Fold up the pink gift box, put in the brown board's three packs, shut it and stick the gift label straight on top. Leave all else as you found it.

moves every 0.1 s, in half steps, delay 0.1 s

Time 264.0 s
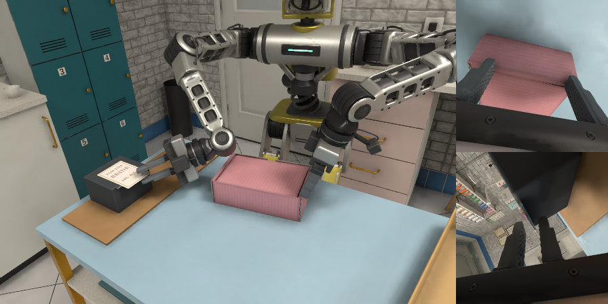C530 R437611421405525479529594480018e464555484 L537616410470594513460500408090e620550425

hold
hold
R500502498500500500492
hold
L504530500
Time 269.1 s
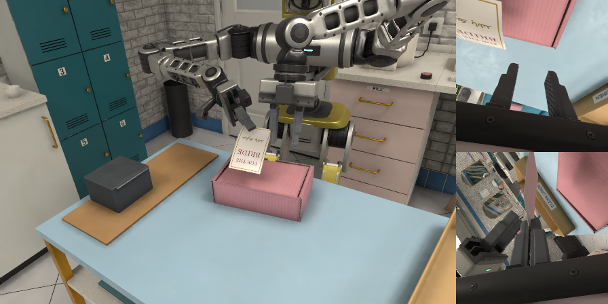C530 R507589429539530413517591538000e434568528 L522587406489597476592500460035e596521437

R500500502
hold
hold
R502516498 L488510506
R504532498500502500500e504544498 L478520510
R502538498e506552500 L474524510
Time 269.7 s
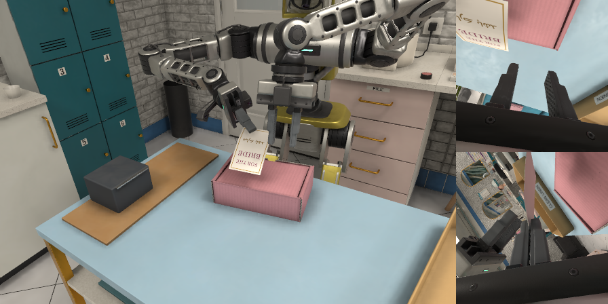C530 R507592429539530413517591538000e434570528 L520588407489597476592500460035e595521437

R502534500e506544504 L474522510500502500500
R500524502e506534506 L474522510
R500522504e504528508 L472526512
R502522508e504528510 L472532512
R506522512e506532512 L470540512
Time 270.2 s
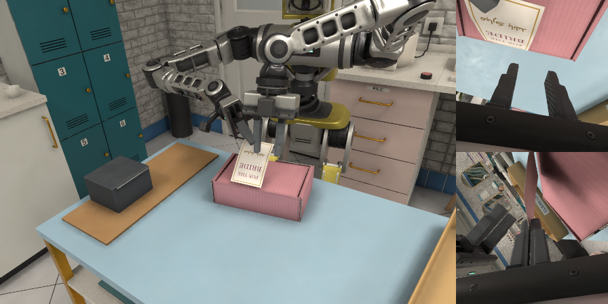C530 R508600430538530412517591538000e435581529 L512595410489597476591500459035e588524437

R506522514e506532514 L468544512
R504522512e508530512 L468546512
R504526510e510536514 L470544510
R506526508e514542516 L476542510
R504524508e514540516 L486534506
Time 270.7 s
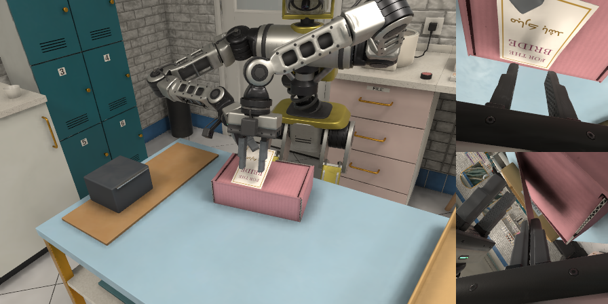C530 R509606433538530413517591538000e437590532 L504607413489597477591500459035e578530437

R504522506e512534514 L496524500
Re508520508 L500520498
R500504500 L500520500
L500522500
L500520500
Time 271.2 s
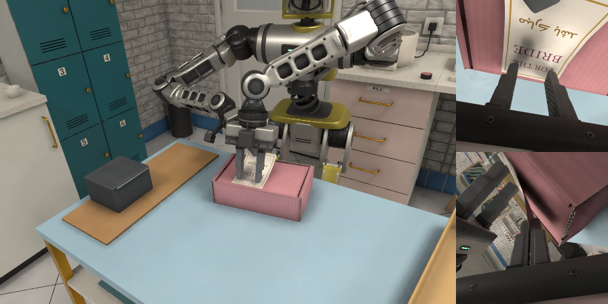C530 R510610434538530413517591538000e440597535 L503614414489597476591500459035e575534437

L500512500
hold
hold
R500500500500500500510
R500500500500500500508
hold
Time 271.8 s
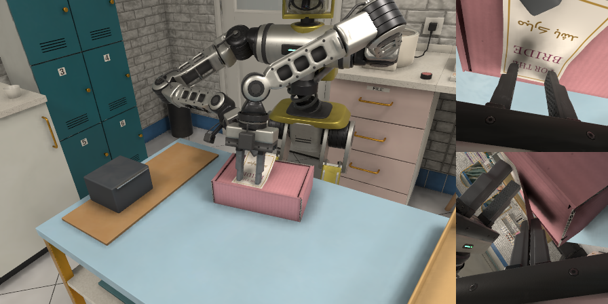C530 R510610434538529413517591538002e440597535 L503615414489596476591500459035e575535436

hold
R498500500500502500506
hold
R500502498
hold
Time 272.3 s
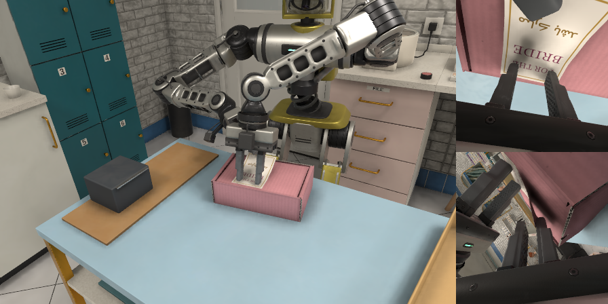C530 R510610434538529412517591538012e440598536 L503615414489596476591500459035e575535437

R496498508
R488492524e492494530
R472484532508502500500e486482538
R452478526520506502503e478458530
R438472518526508506505e474436520
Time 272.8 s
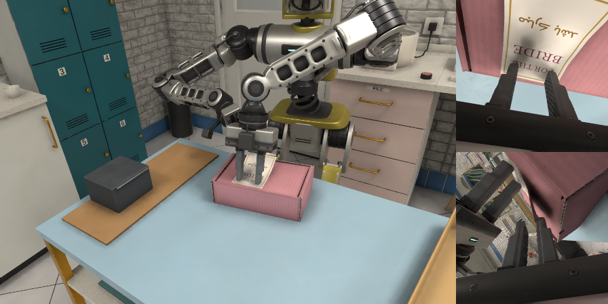C530 R505607440536533413518589542012e437593542 L503615414489596476591500459035e575535437

R432472516530510506500e476426516
R432472516534512506509 L500506500
R436474518536512506500 L502494500
R440476520538514504517 L506490510502500498500
R444474522540514506500 L514492530506500496500
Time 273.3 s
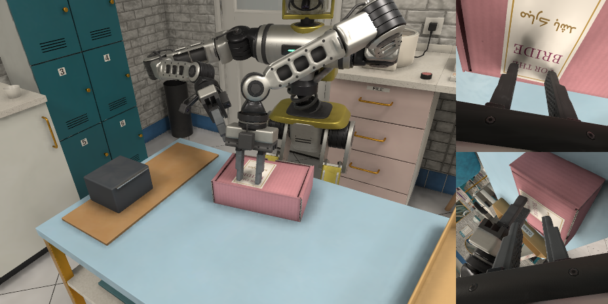C530 R489600444526558423518576563026e433578545 L503615414489597476591500459035e575535437

R448476522542514506517 L514504532508500496500
R450478522542514506500 L506518516
R462484516532512506500 L500520504
R482492508 L500512500
L500506500
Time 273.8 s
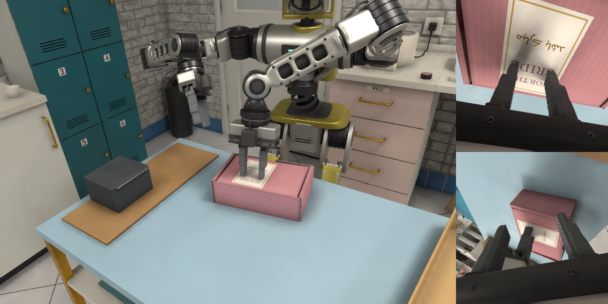C530 R475593450514583446525550583060e432570539 L505615419491598480591500459035e576534436

R498502498502500500500 L500494500
L504490512504500498500
L512490530508500498500
L516504532510500496500
L508518514
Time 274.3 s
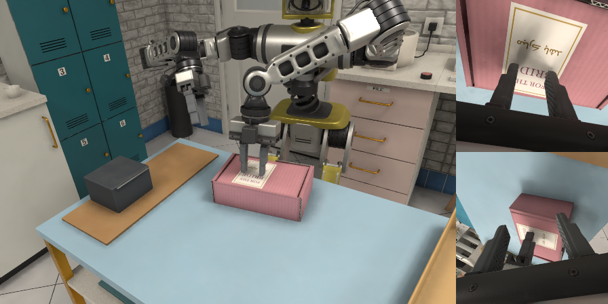C530 R474593450514584448525548584060e432570538 L507614422492598483591500459035e577533436

L500522502
hold
L500504500
R500502498 L500494500
L504488512502500498500
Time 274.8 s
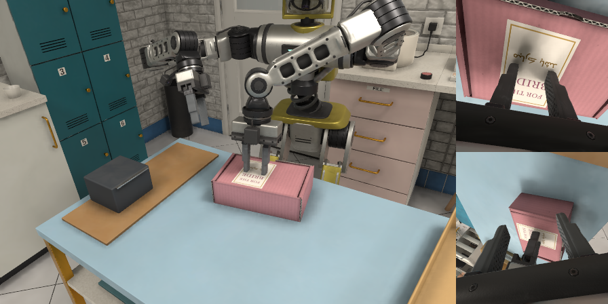C530 R474593451514584447525548584060e432570538 L508616424494599486591500459035e577533436

L512490530508500498500
L514504532508500496500
L508518516504500498500
L502520502
L500512498
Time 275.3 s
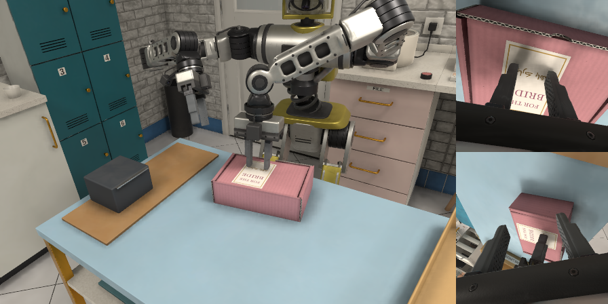C530 R475594450514584447525548584060e432570538 L510616429496599490591500459035e578533436

L500504498
L500492500
L506486510
L514490530e508476510
L514504532
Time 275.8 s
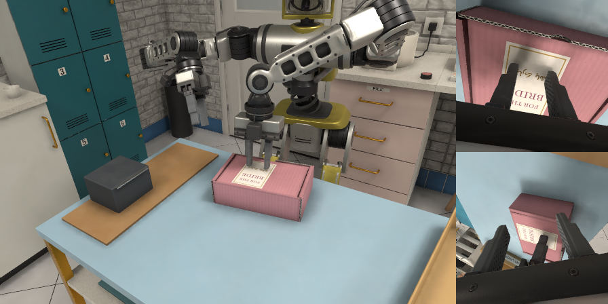C530 R475594450514584448525548584060e432570538 L511614431496599490591500459035e580530437

L506520516
L500520502
L500510498
hold
hold
hold
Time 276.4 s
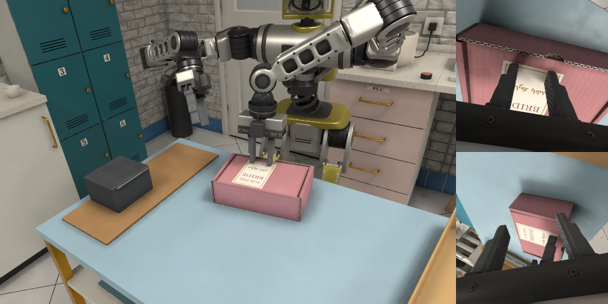C530 R475593451514584447525548584060e432570538 L512616434495599490591500459035e579530437

L500478500
L504446498500502498507
L522432488500508498500
L544442478504516498509
L560450466504524498500
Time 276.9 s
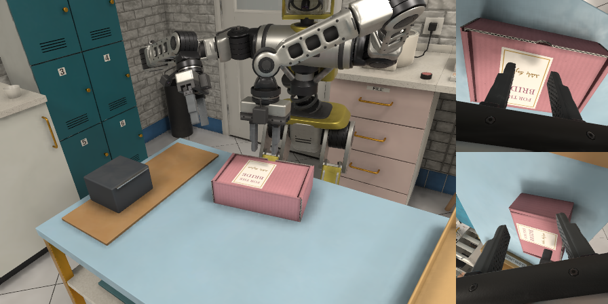C530 R474594450514584447525548584060e432570538 L516605433496600491589499455051e584526438

L570456462504528496510
L572458461504528496500
L574458459506528496509
L574458457506528496500
L574458459504528496510e564500502
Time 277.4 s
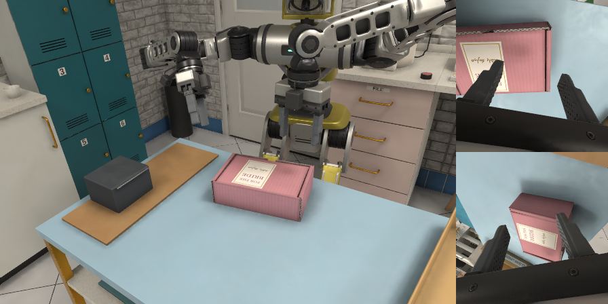C530 R475594450514584447525548584060e432570538 L537592421497600497573500431070e609525434

L572456459504530494500e558498506
L568460464504528494500e548502506
L542478478502516498500
hold
L500500500500500498500
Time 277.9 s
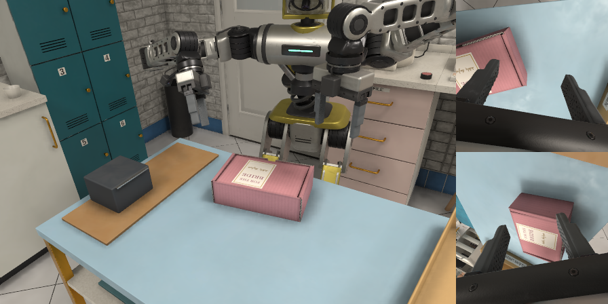C530 R475594450514584448525548584060e432570538 L551584413499600500559500419080e620526435

L498500500
hold
hold
hold
hold
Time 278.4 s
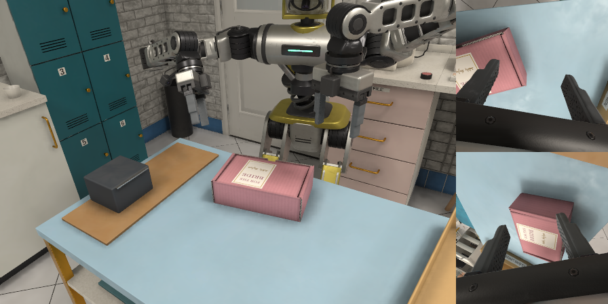C530 R475594450514584447525548584060e432570538 L551584413500600500559500419080e619526435

hold
hold
hold
hold
hold
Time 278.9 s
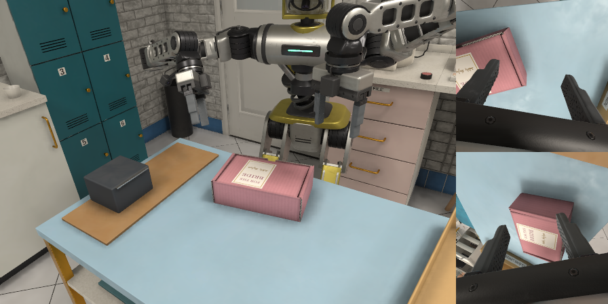C530 R475594450514584447525548584060e432570538 L551584413500600500559500419080e619526435

done
